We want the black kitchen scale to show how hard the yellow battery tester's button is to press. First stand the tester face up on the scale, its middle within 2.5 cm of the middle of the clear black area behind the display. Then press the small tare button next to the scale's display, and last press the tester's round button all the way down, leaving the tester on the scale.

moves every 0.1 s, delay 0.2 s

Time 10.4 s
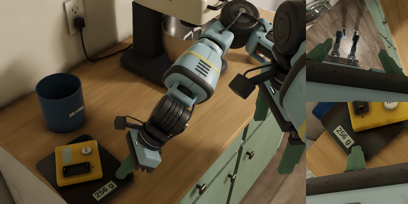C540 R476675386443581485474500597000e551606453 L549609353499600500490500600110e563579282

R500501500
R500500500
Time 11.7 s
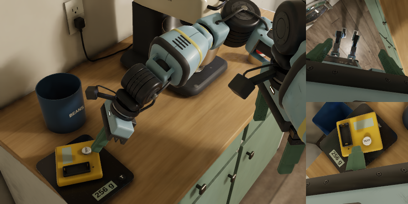C540 R459661397445582485474500597000e551604452 L549609353499600500490500600110e563579282

R490508506
R496507502
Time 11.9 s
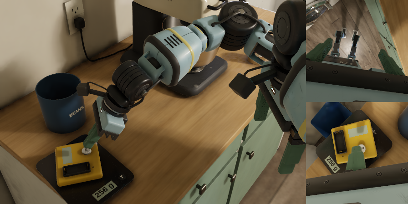C540 R455661400445582485474500597000e549606451 L549609353499600500490500600110e563578282

hold
hold
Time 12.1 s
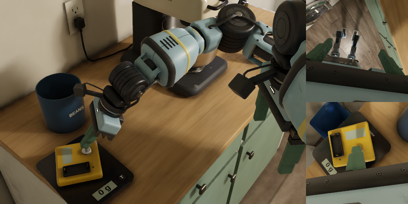C540 R453663401445582485474500597000e548607450 L549609353499600500490500600110e563578282

hold
hold
R500501501
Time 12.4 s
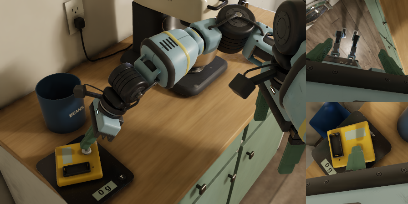C540 R453664401444582485474500597000e548607450 L549609353499600500490500600110e563578282

R500504501
R501506500
R501505500
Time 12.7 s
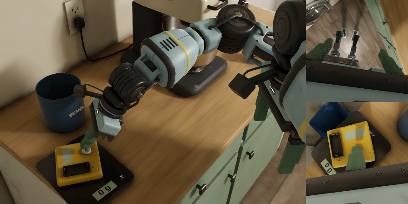C540 R453664401444582485474500597000e548607450 L549609353499600500490500600110e563578282

R500504500
R500505500
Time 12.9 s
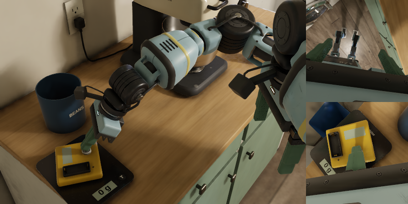C540 R453665401444582485474500597000e548608450 L549609353499600500490500600110e563578282

R500505500
R500506500
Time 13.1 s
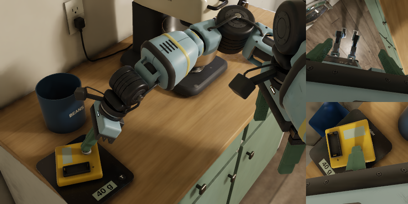C540 R453666401444582485474500597000e548608450 L549609353499600500490500600110e563578281

R500506500
R500507500
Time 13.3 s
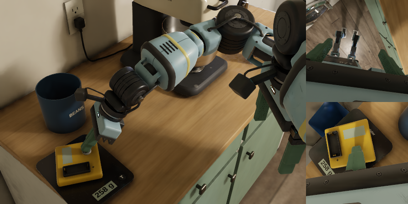C540 R453666401444581485474500597000e548608450 L549609353499600500490500600110e563578282

R500508500
R500501500
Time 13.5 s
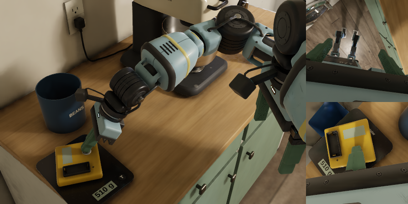C540 R453667401444581485474500597000e548608450 L549609353499600500490500600110e563578282

hold
R500501500
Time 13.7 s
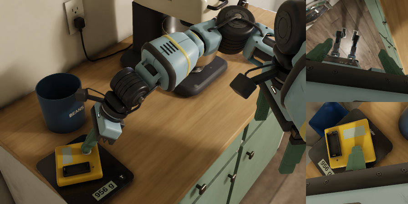C540 R453667401443581485474500597000e548608450 L549609353499600500490500600110e563578282

R500502500500500500500
hold
